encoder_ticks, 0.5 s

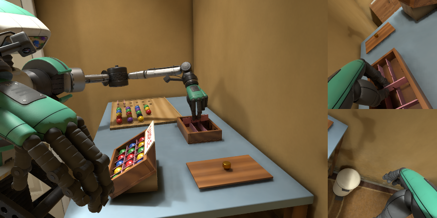R joints 114 82 -75 108 -97 81 -154, 520 -377 216, 0 0 -100, 100 0 0, 96, tips 15 -12 123, 21 106 124, 4 106 125, -13 107 122, -28 104 102. L joints 94 55 -74 57 119 -75 -70, 634 351 65, 8 -6 -100, -39 92 -9, 0, tips 15 -39 124, 24 -51 126, 6 -53 125, -10 -41 56, -22 -41 51. Torso joints 170. Base. Camera 700 -593 377, -20 94 -28, 98 19 -5
3349,2980,1190,3273,949,2970,294,96,15,-12,123,21,106,124,4,106,125,-13,107,122,-28,104,102,3119,2673,1202,2701,3400,1192,1255,0,15,-39,124,24,-51,126,6,-53,125,-10,-41,56,-22,-41,51,170,0,0,2048

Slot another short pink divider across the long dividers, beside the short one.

3349,2980,1190,3273,949,2971,294,96,15,-12,123,21,106,124,4,106,125,-13,107,122,-28,104,102,3114,2638,1201,2639,3409,1162,1244,0,18,-50,121,22,-46,123,6,-49,123,-10,-41,56,-21,-41,52,170,0,0,2048
